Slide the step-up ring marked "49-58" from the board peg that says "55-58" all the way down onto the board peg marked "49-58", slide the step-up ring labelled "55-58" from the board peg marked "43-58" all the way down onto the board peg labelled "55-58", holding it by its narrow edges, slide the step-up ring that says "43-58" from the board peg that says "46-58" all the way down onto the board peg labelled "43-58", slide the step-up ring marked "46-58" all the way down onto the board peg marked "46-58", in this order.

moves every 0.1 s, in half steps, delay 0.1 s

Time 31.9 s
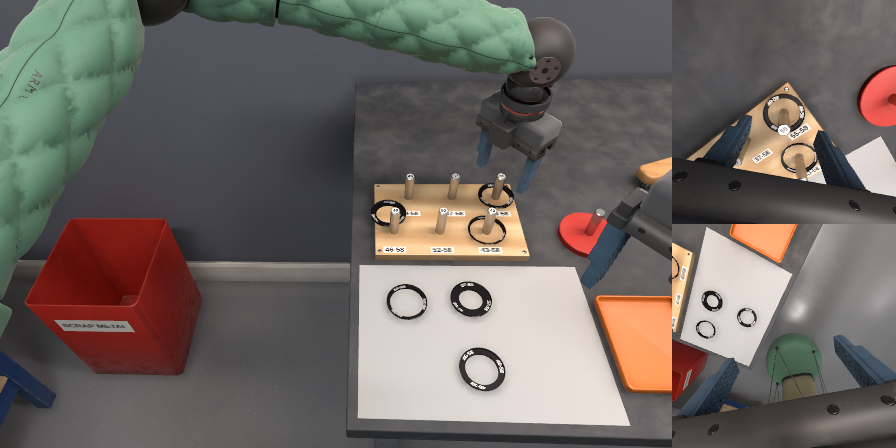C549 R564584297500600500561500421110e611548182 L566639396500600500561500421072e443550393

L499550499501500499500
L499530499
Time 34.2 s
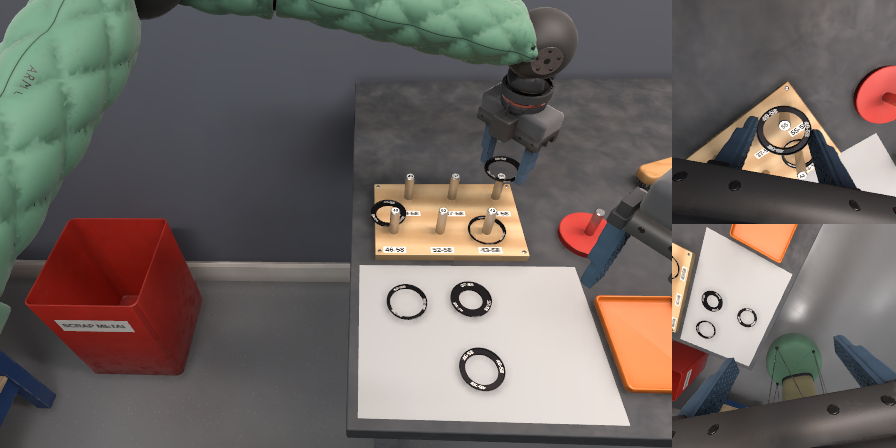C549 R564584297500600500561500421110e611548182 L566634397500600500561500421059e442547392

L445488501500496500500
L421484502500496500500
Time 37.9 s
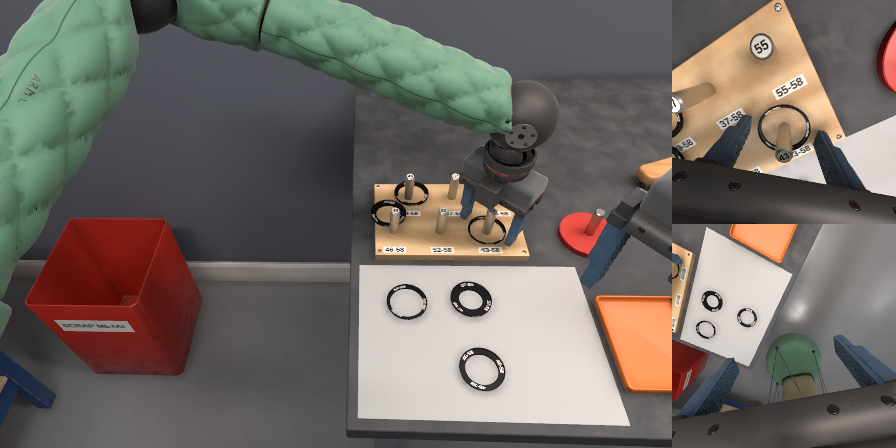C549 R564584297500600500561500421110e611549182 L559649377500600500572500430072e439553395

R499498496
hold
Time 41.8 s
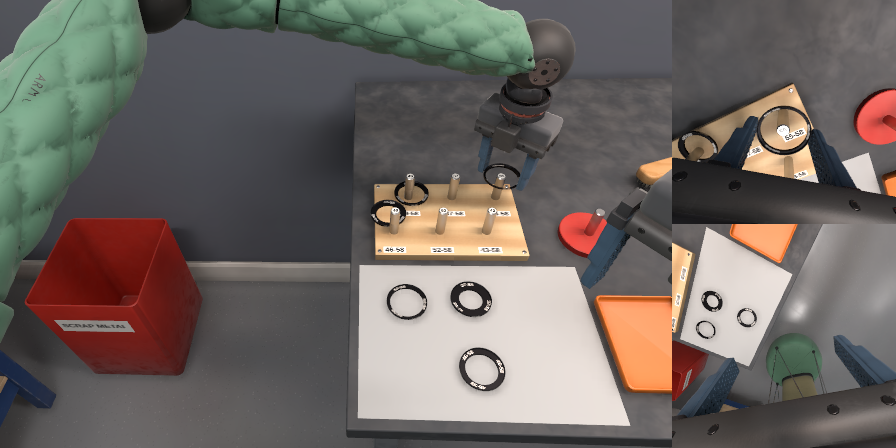C549 R564584297500600500561500421110e611548182 L566640396500600500576500435059e442552394

L499542496
L499522496
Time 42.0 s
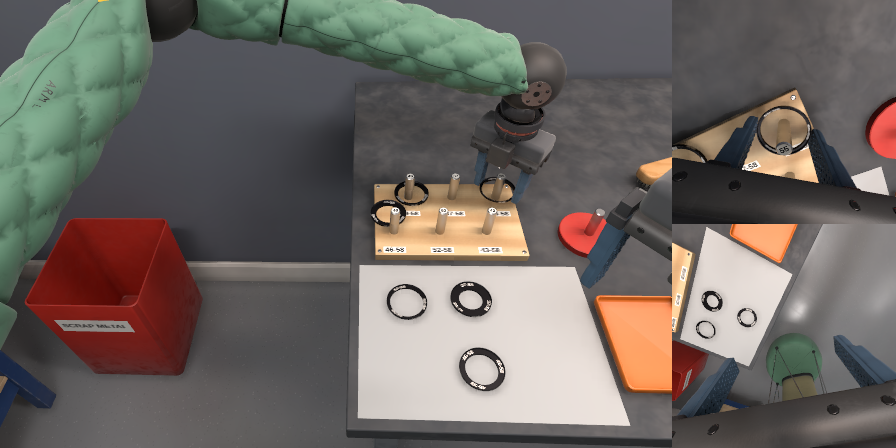C549 R564584297500600500561500421110e611548182 L566647396500600500576500435059e443555394

L500512497500498500513
L500502497
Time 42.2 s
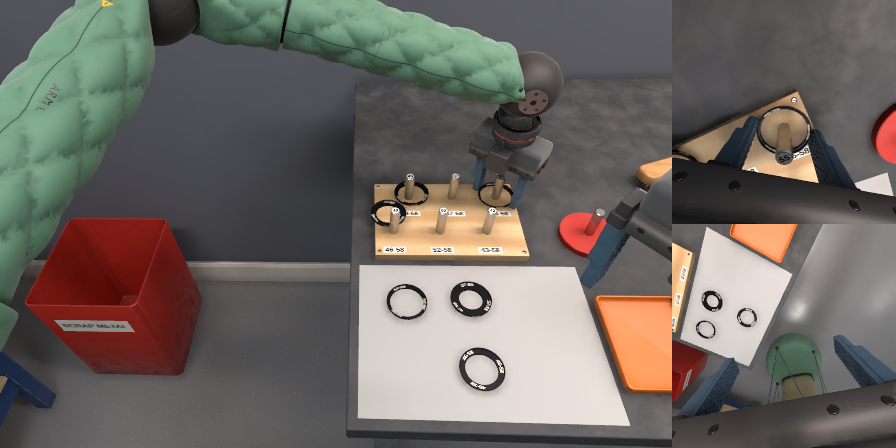C549 R564584297500600500561500421110e611548182 L566649396500600500576500435059e444557394

hold
hold
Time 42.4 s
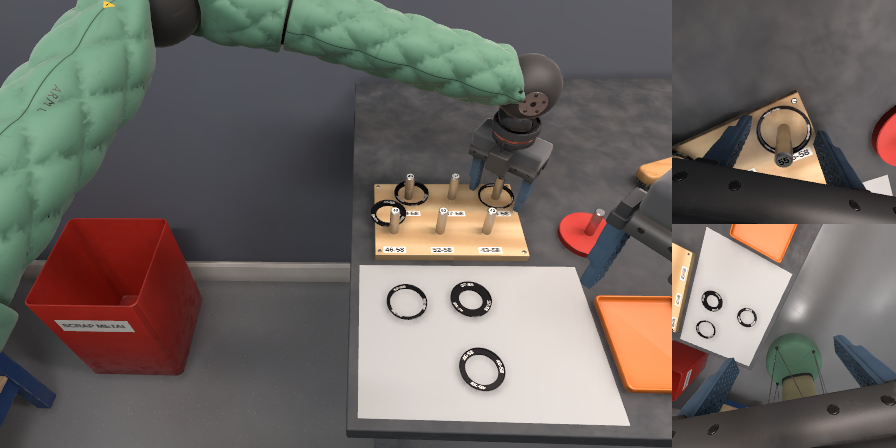C549 R564584297500600500561500421110e611548182 L566650396500600500577500436072e444557394

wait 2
L500480497
L500458497
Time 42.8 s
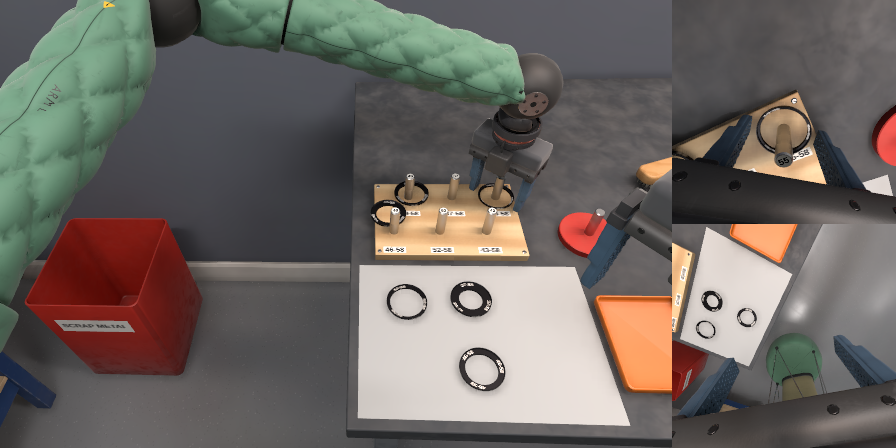C549 R564584297500600500561500421110e611549182 L566650396500600500577500436072e444557394

L497432497e510480493
L490416496e503470492
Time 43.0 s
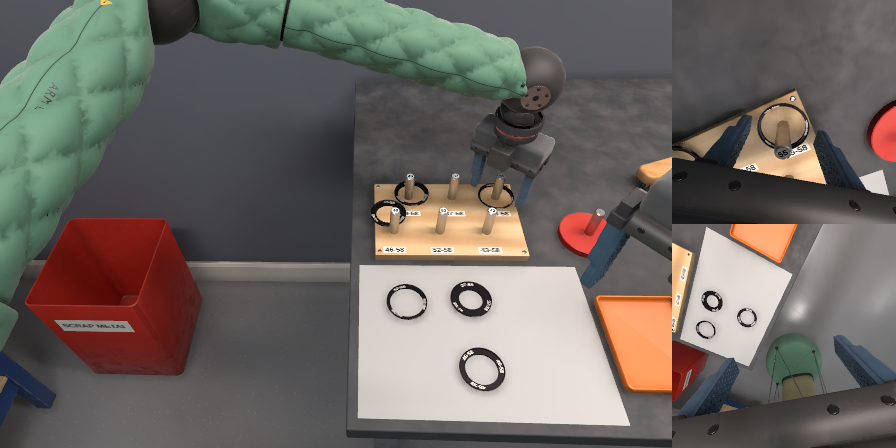C549 R564584297500600500561500421110e611549182 L566647396500600500577500436072e443556394

L466426491500498500500e479474498
L437446486501494501500
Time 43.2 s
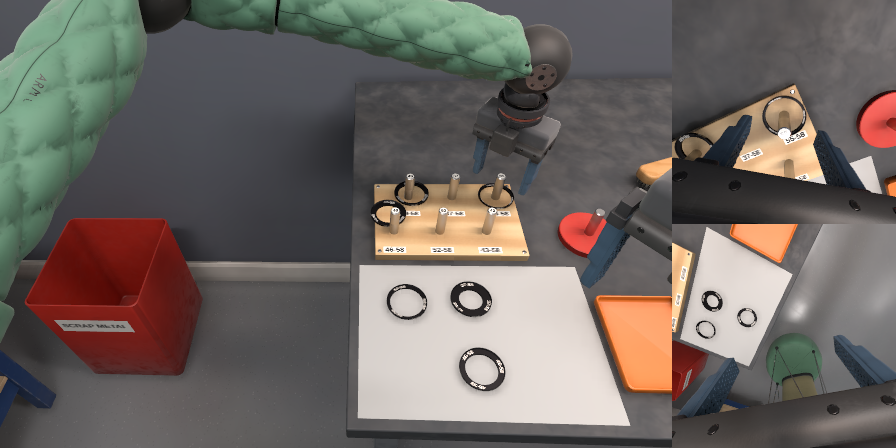C549 R564584297500600500561500421110e611548182 L566637396501600500577500436072e441551394

L411470483500490500500
L397488480500488500500e419500514
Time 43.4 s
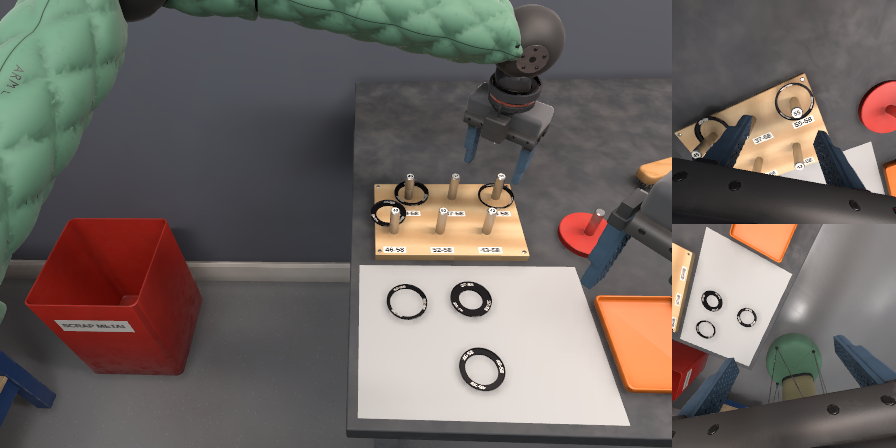C549 R564584297500600500561500421110e611549182 L559631395500600501578500437072e434548394

L390496478499488501500e415504513
L391498477499488501500e412508510
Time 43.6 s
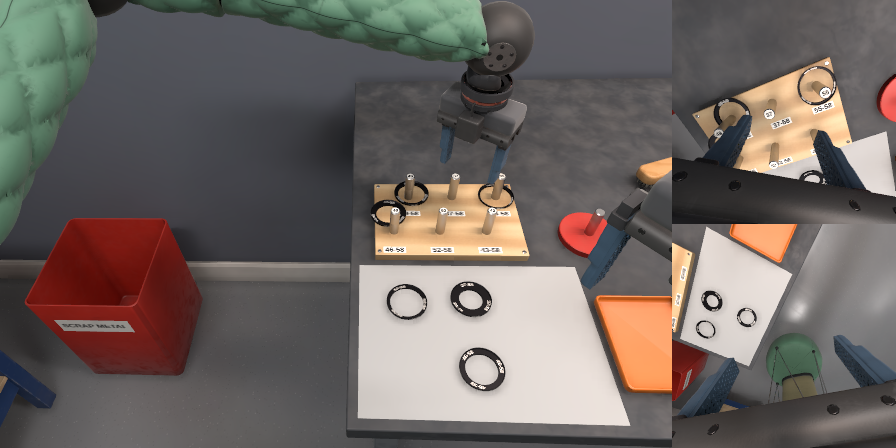C549 R564584297500600500561500421110e611549182 L551630393501600501580500440072e423548396

L394504477499488501500e415512507
L398514479500490503500
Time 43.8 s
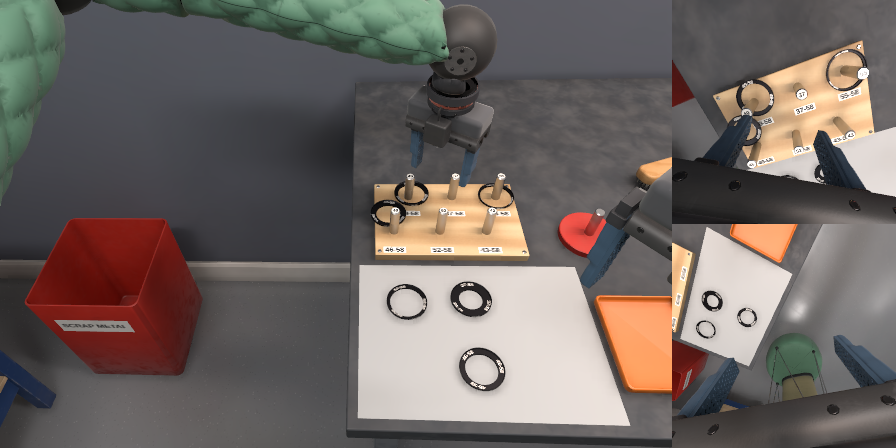C549 R564584297500600500561500421110e611549182 L536630391501600500583500444072e412548397

L427532485501492501500
L456552489
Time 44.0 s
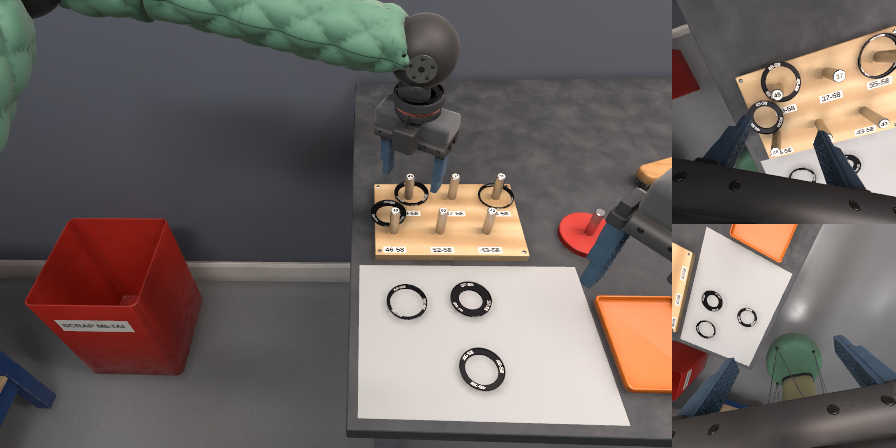C549 R564584297500600500561500421110e611549182 L525632389500600501585500448072e401549397

L482554493499498501500
L494548497
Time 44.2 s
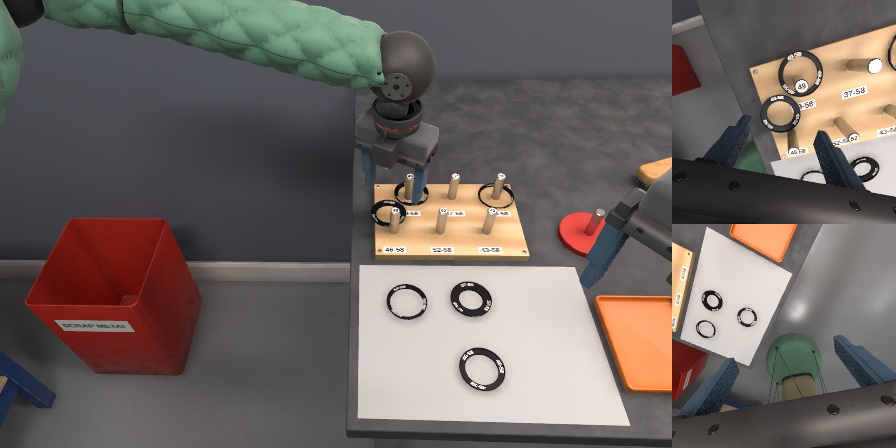C549 R564584297500600500561500421110e611549182 L520637387501600501586500449072e397553398

L500526497e514532509
L499510496e510530507
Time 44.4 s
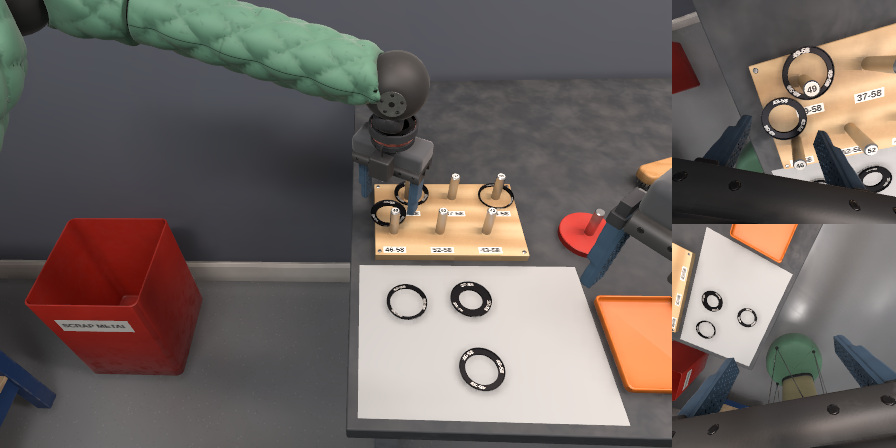C549 R564584297500600500561500421110e611549182 L520643388500600500587500450072e397555399

Le510518504
hold
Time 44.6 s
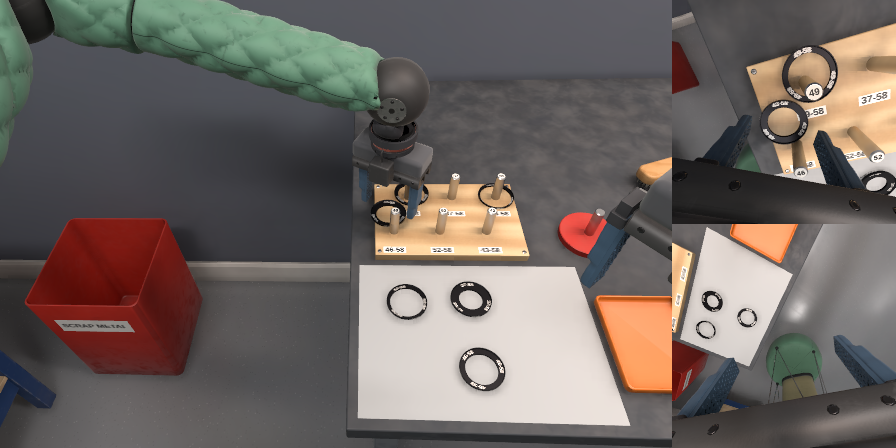C549 R564584297500600500561500421110e611549182 L519645387500600500587500450072e397558399

hold
hold
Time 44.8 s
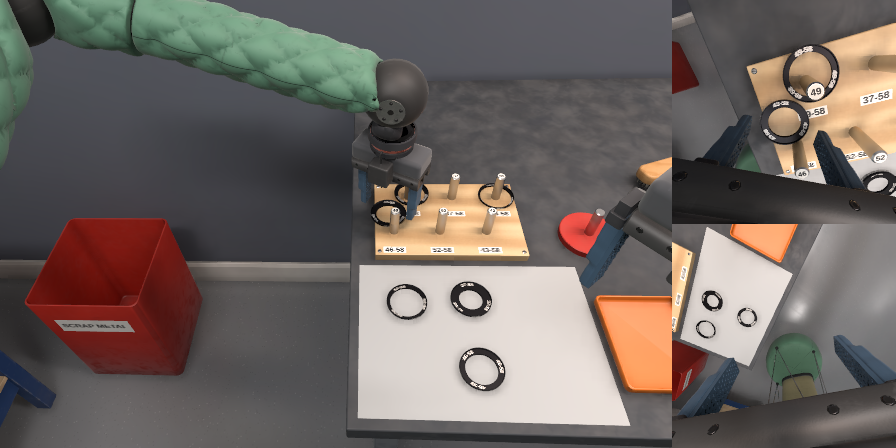C549 R564584297500600500561500421110e611549182 L519645387500600500587500450072e397559399

hold
hold
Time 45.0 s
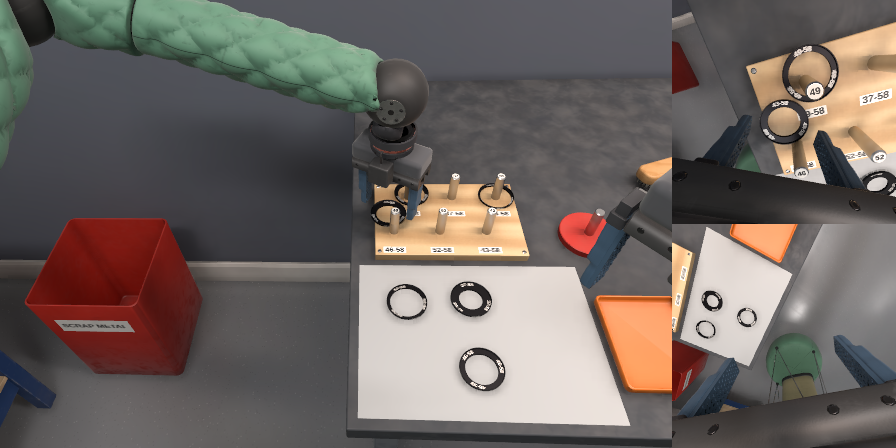C549 R564584297500600500561500421110e611549182 L519645387500600500587500450072e397559399

hold
L501496499
hold
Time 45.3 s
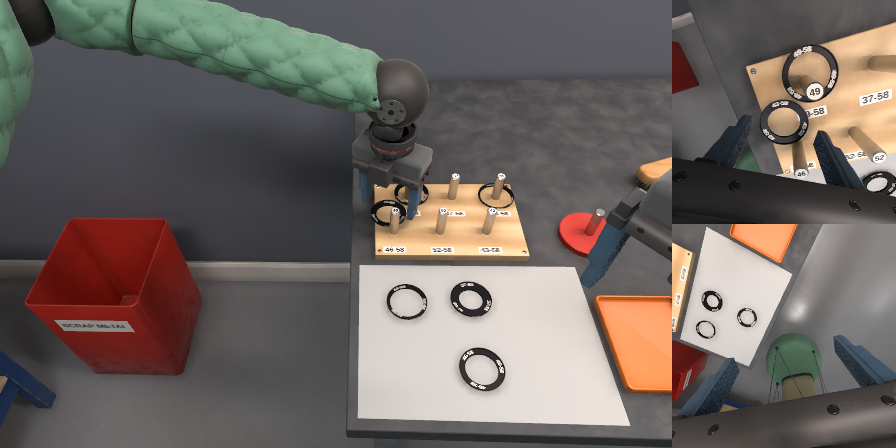C549 R564584297500600500561500421110e611549182 L519645387500600500587500450072e397559399

hold
hold
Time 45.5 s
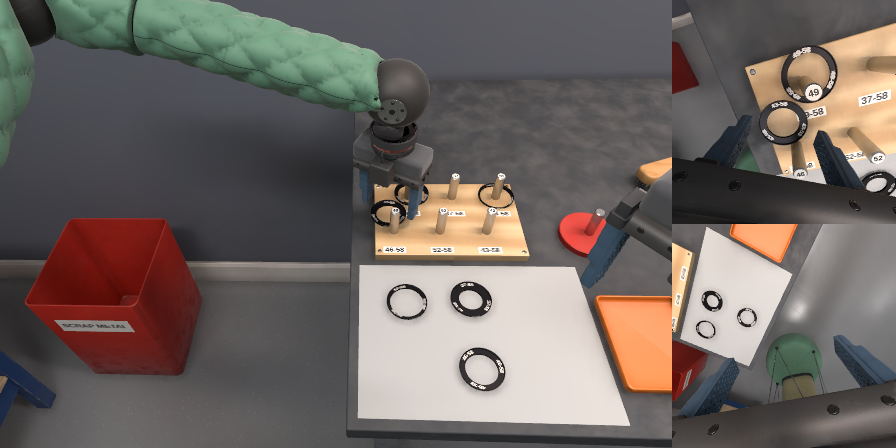C549 R564584297500600500561500421110e611549182 L520645387500600500587500450072e397559400

L499508499
L499518499
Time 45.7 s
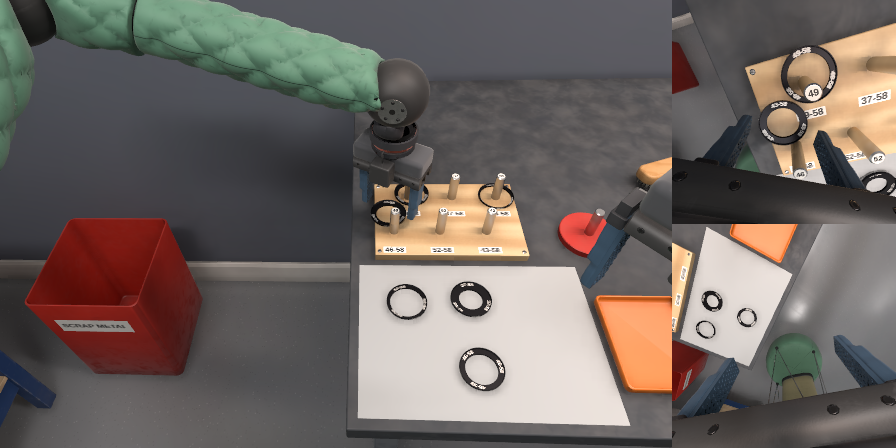C549 R564584297500600500561500421110e611549182 L520645387500600500587500450072e397559400

L499520499
L499514499
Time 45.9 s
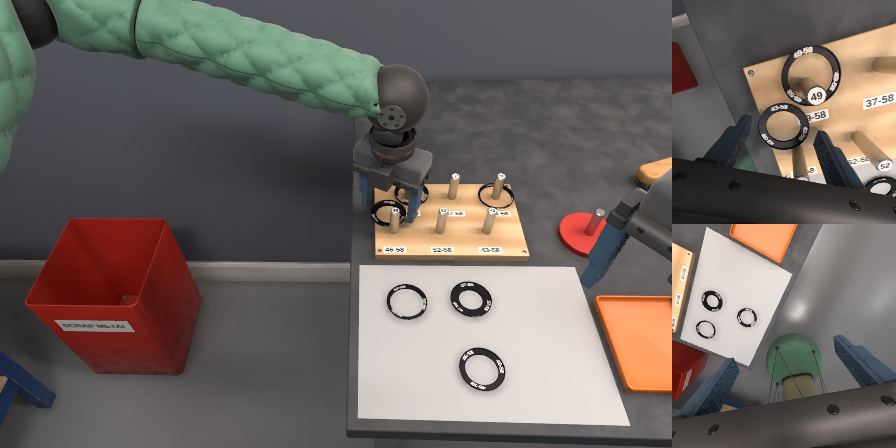C549 R564584297500600500561500421110e611549182 L520648388500600500587500450072e397560400

L500506497
hold
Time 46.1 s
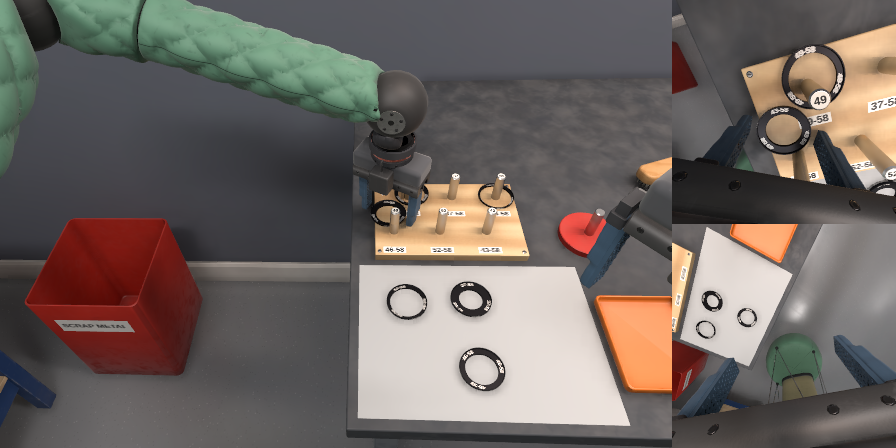C549 R564584297500600500561500421110e611549182 L520649388500600500587500450072e398561400

hold
L499496499500500500483
L499496499
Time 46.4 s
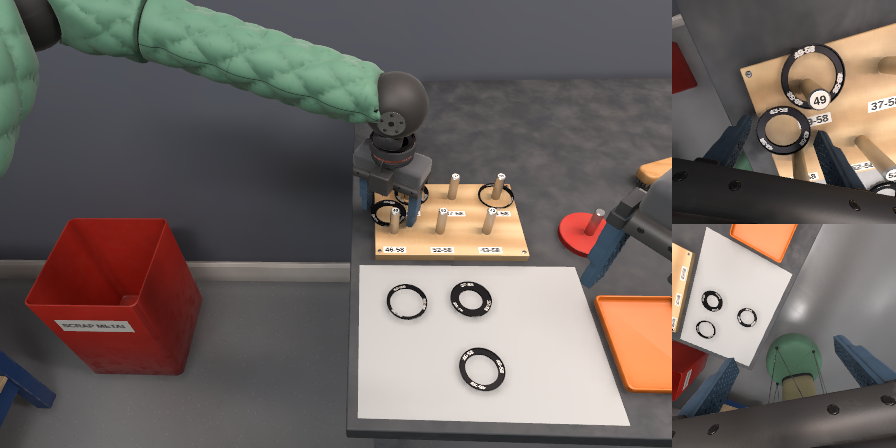C549 R564584297500600500561500421110e611549182 L520650388500600500587500450072e398561400

hold
hold
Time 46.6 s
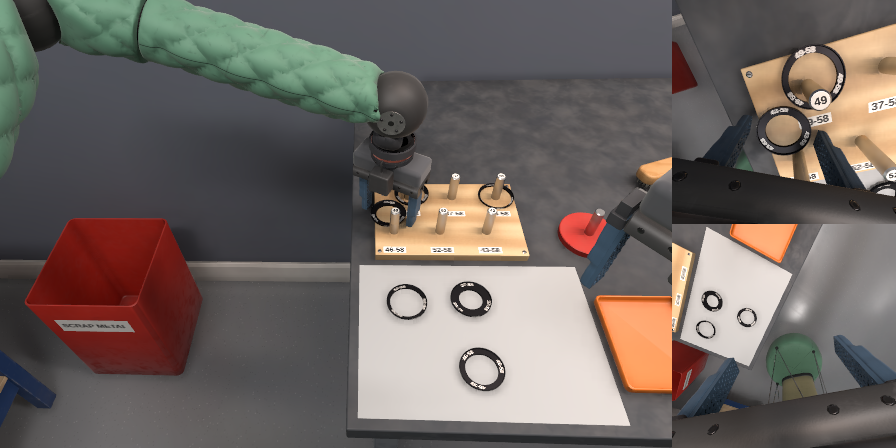C549 R564584297500600500561500421110e611549182 L520649388500600500587500450072e398561400

hold
hold
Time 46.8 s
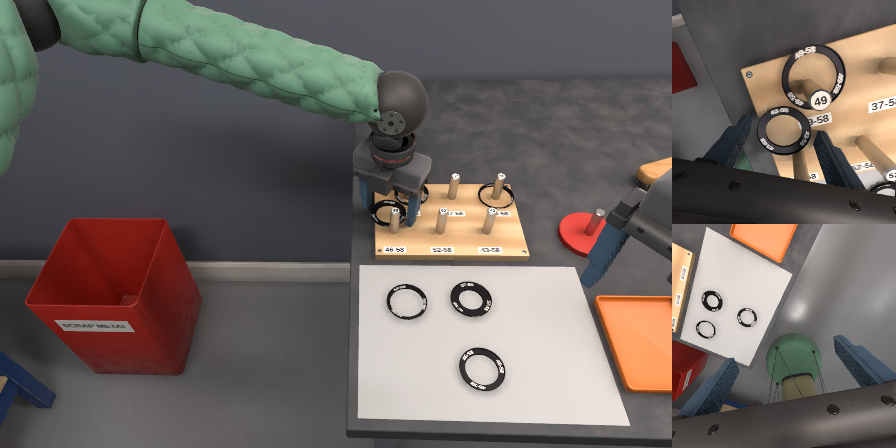C549 R564584297500600500561500421110e611549182 L520649388500600500587500450064e398561400

L500494497
L500482497
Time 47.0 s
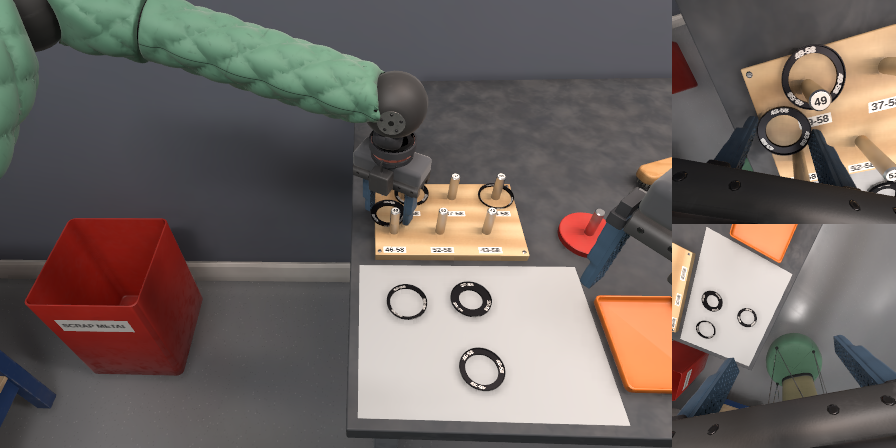C549 R564584297500600500561500421110e611549182 L520649388500600500587500450059e398561400

L499468499500500500495
L499446501e503482497
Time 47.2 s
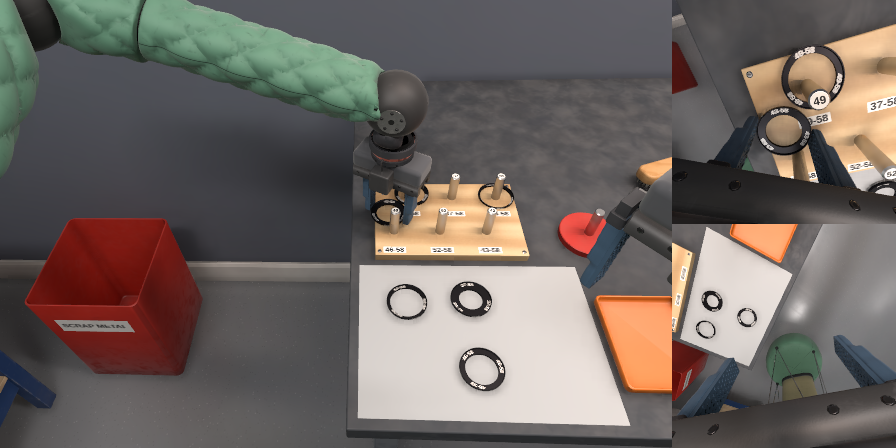C549 R564584297500600500561500421110e611549182 L520648388500600500587500450059e398561400

L497432503e501476496
L497440503
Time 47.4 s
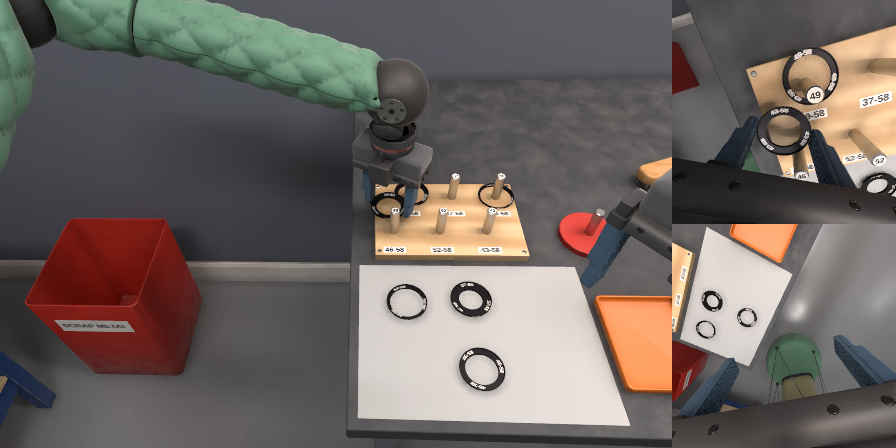C549 R564584297500600500561500421110e611549182 L520643388500600500587500450059e396559399

L499460501
L500478500
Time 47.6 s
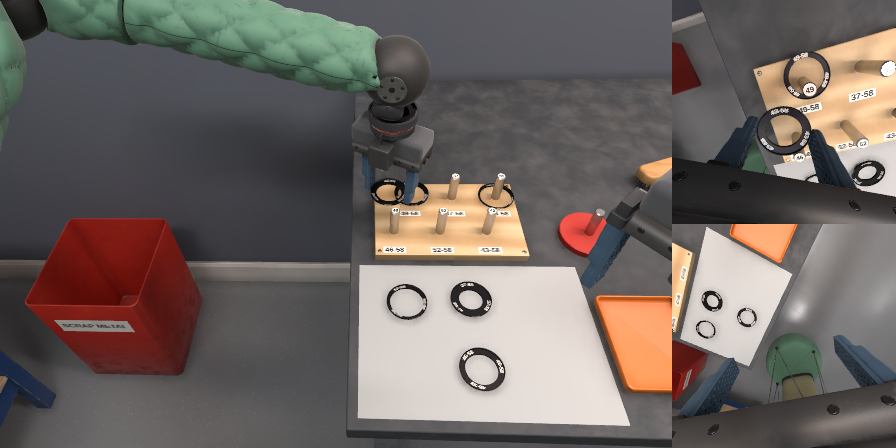C549 R564584297500600500561500421110e611549182 L519636389500600500586500450059e395556399

hold
hold
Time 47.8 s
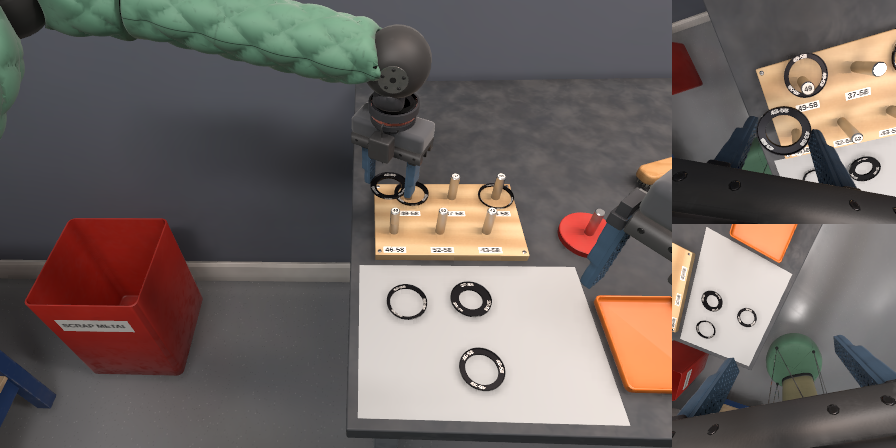C549 R564584297500600500561500421110e611549182 L519634389500600500587500450059e395556399

hold
L513494493
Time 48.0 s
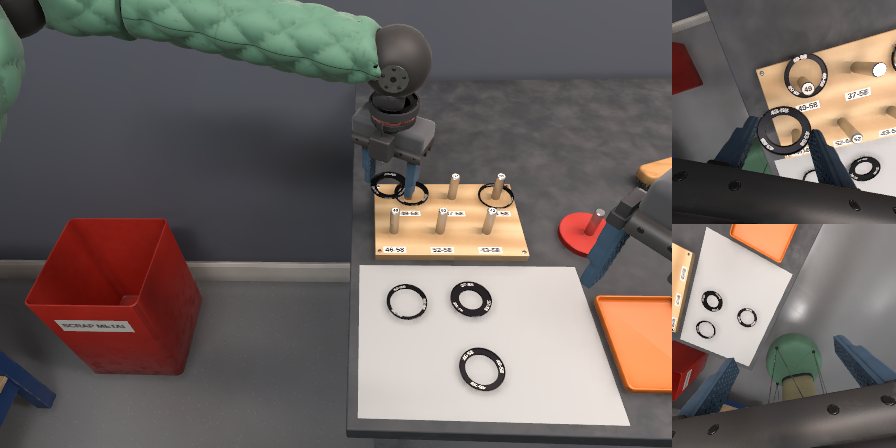C549 R564584297500600500561500421110e611549182 L519634389500600500587500450059e395556399

L528492489
L554490481
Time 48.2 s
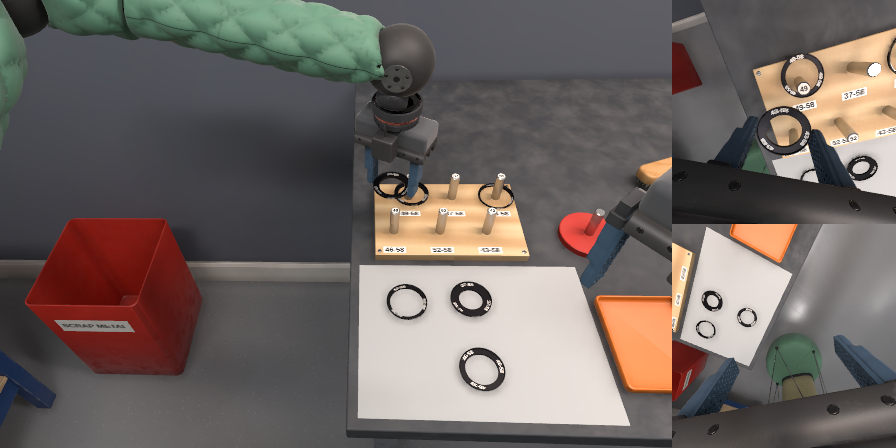C549 R564584297500600500561500421110e611549182 L521634388500600500587500450059e396556399

L577490473e595482497
L591488470e608480493
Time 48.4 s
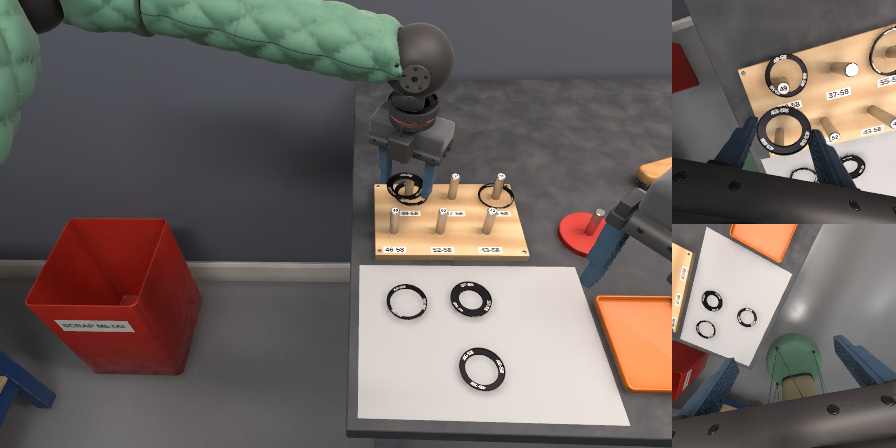C549 R564584297500600500561500421110e611549182 L528633386500600500587500450059e402554399

L597486468e613486490
L598488466501500499500e613492488
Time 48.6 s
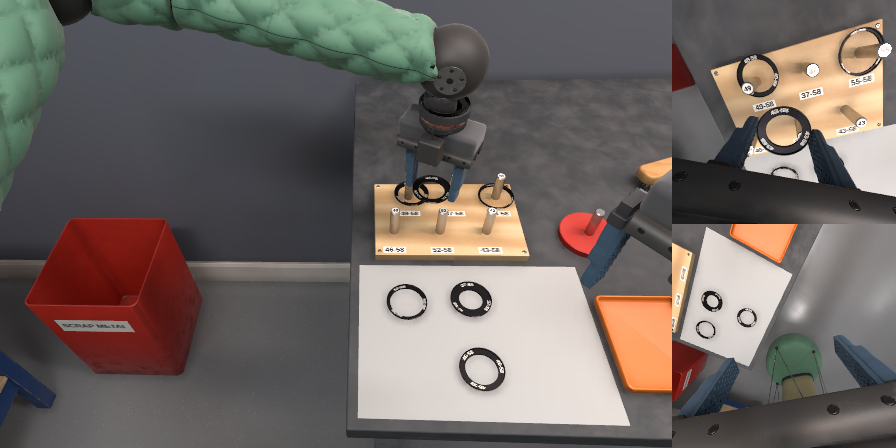C549 R564584297500600500561500421110e611549182 L538632384499600500587500450059e412552398

L592492469e608498485
L574512476e592510486
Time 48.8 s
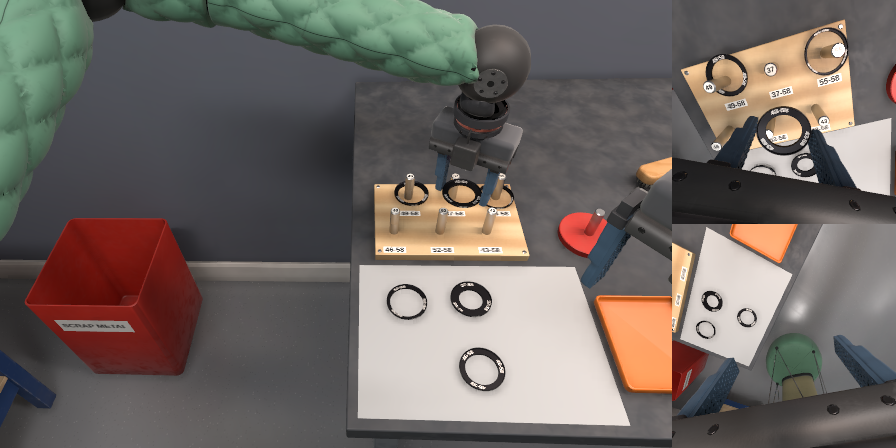C549 R564584297500600500561500421110e611548182 L549631380500600500587501450059e423550397

L554534481e572522491
L527554491e551532498
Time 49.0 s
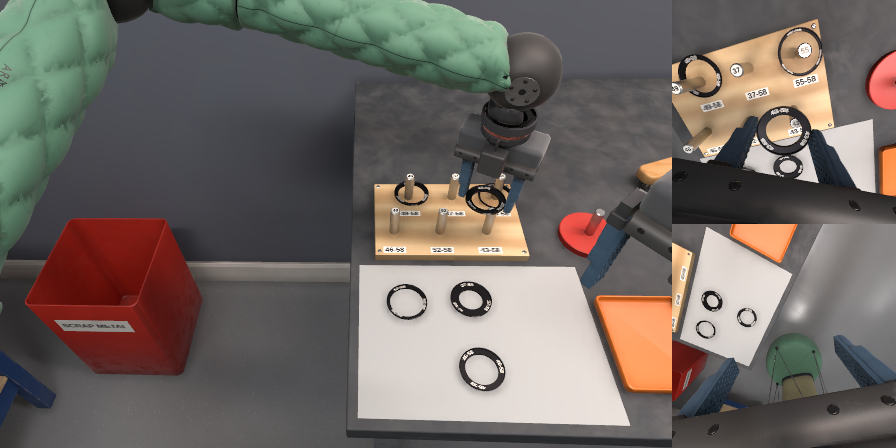C549 R564584297500600500561500421110e611549182 L555633378500600500587501450059e432550395

L507566496e535538502
L499560499e523536503
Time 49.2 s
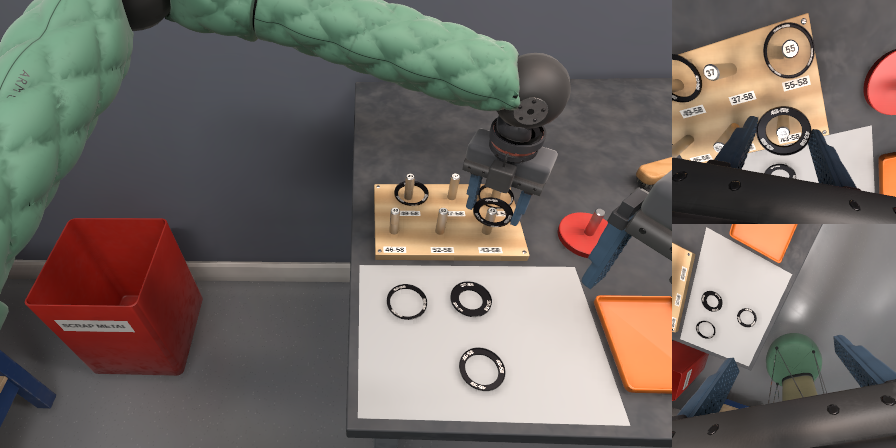C549 R564584297500600500561500421110e611548182 L559641377500600500587500450059e437552395

L496542499e521530502
L499522499e517520500
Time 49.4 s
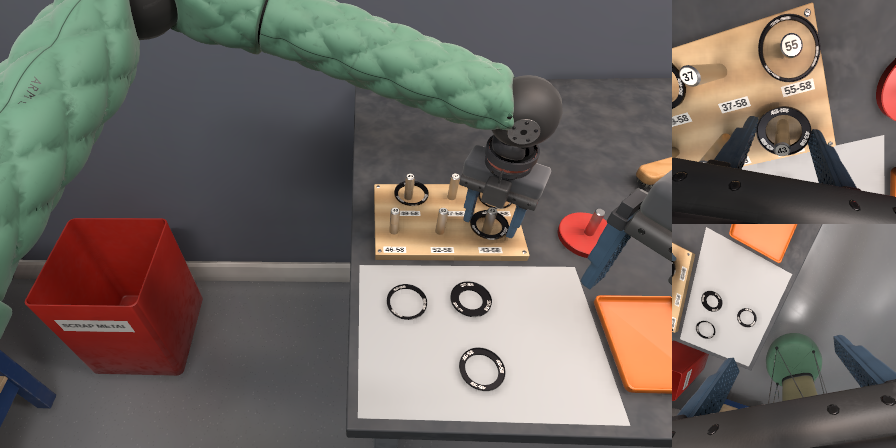C549 R564584297500600500561500421110e611549182 L559647377500600500587500450059e438555395

L499508499500500500513
L500502497
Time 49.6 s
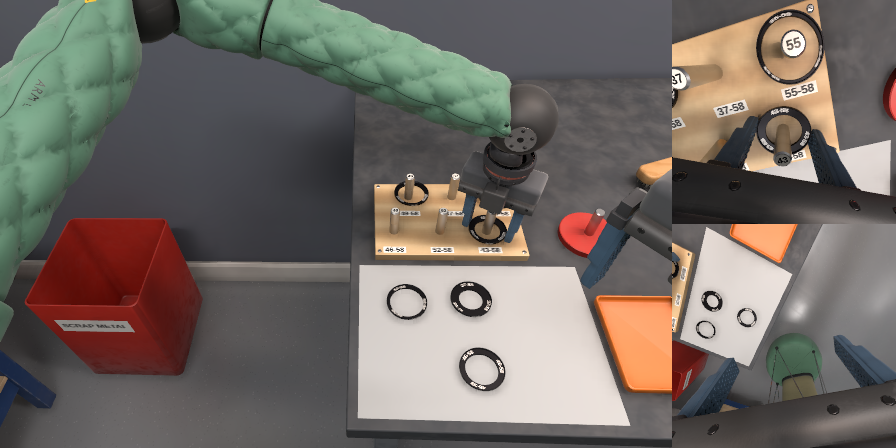C549 R564584297500600500561500421110e611549182 L559649377500600500587500450059e439556396

hold
hold
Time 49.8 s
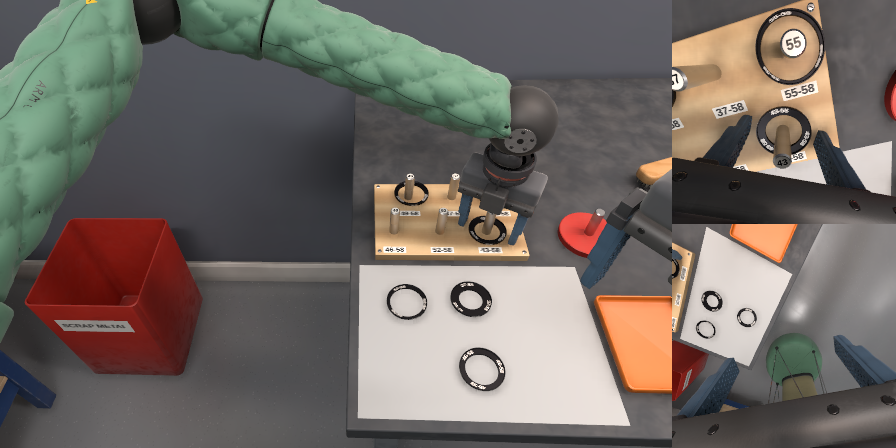C549 R564584297500600500561500421110e611549182 L559650377500600500587500450072e439557396

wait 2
L499480499
L499460499
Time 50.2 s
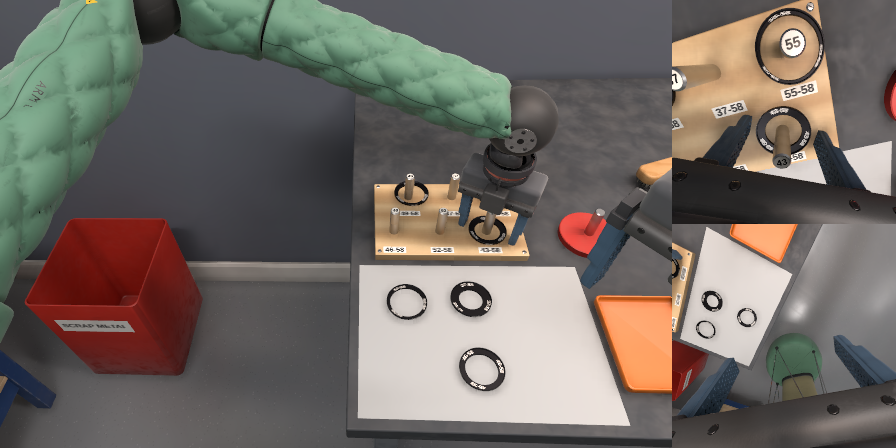C549 R564584297500600500561500421110e611549182 L559650377500600500587500450072e439557396

L499432496
L497416491e503470492
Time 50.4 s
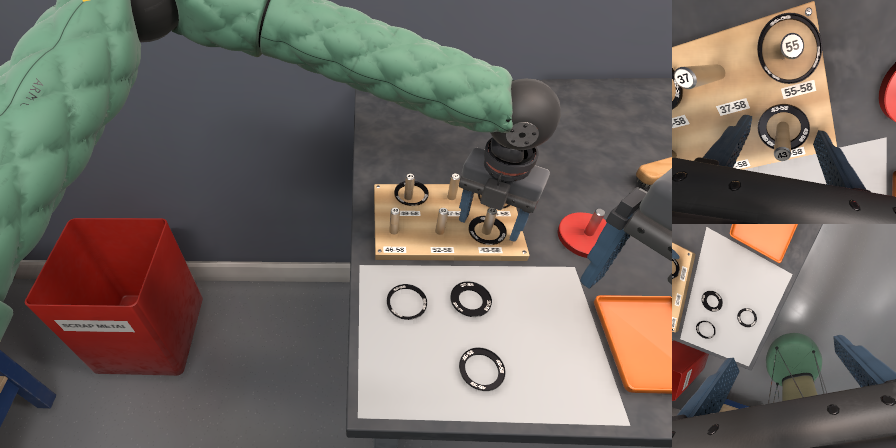C549 R564584297500600500561500421110e611549182 L559647377500600500587500450072e438556395

L492424466e504468490
L487446438e509476492
